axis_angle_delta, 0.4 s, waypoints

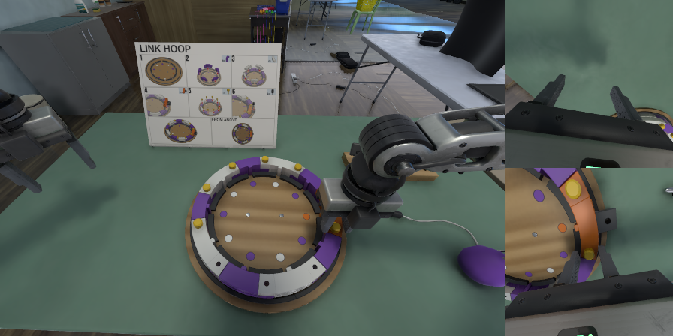R 301 -163 58, 0 0 -100, 1 -100 0, 34. L 360 391 130, 0 0 -100, 69 -72 0, 83. Base. Head 2 47. Camera 119 2 418, 68 2 -73, 3 -100 0

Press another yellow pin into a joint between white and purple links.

right position: 2.0 -0.8 1.9
left position: 0.0 0.0 0.0
head: -0.1 0.0
